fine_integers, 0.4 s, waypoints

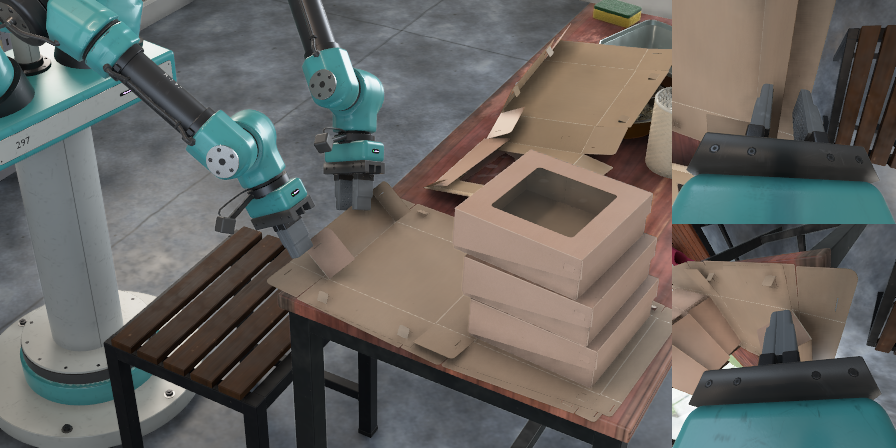R 828 -129 822, 52 3 -85, -85 -6 -52, 0. L 793 48 797, 36 -48 -80, -92 -6 -38, 26. Camera 1794 -1167 1835, -54 63 -57, 77 64 -2
82773,-12915,82200,-19703,18413,-5172,0,79298,4834,79658,20218,-20961,9573,2603

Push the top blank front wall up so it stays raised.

82567,-13902,79173,-19696,18538,-5109,23,82632,5076,81495,20218,-20960,9573,2600
